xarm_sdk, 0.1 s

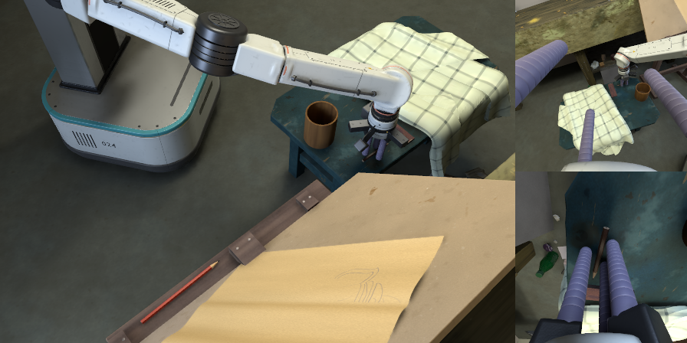R 798 -239 372, 0 0 -100, -94 -35 0, 26. L 624 82 858, 66 -68 -31, -71 -70 2, 116. Camera 723 -1061 1463, -15 53 -83, 97 25 -2
right.set_servo_cartesian([798.3, -238.7, 372.4, 180.0, 0.1, -69.3])
right.set_gripper_position(190)
left.set_servo_cartesian([623.7, 82.2, 858.3, 176.2, -72.1, -41.7])
left.set_gripper_position(850)

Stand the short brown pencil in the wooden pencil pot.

right.set_servo_cartesian([797.3, -239.3, 370.2, 180.1, 0.0, -69.3])
right.set_gripper_position(96)
left.set_servo_cartesian([623.5, 82.0, 858.4, 176.5, -72.1, -41.9])
